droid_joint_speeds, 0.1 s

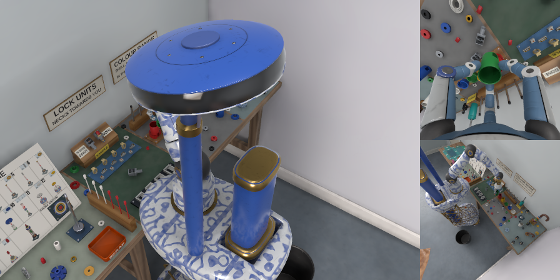R joints 18 40 -25 97 21 48 -73, 457 -286 177, 0 0 -100, 93 37 0, 37, tips 0 -27 146, 23 13 146, -23 13 146. Torso joints 584. Base. Camera -475 653 1376, 40 -56 -72, -81 -58 0

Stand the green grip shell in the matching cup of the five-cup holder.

[0.53, 0.33, 0.35, -0.73, -0.28, 0.33, -1.22, 0.84, 0.000, 0.000, 0.000, 0.000, 0.000, 0.000, 0.000, 0.000, 0.000, 0.001, 0.000, 0.000, 0.00]
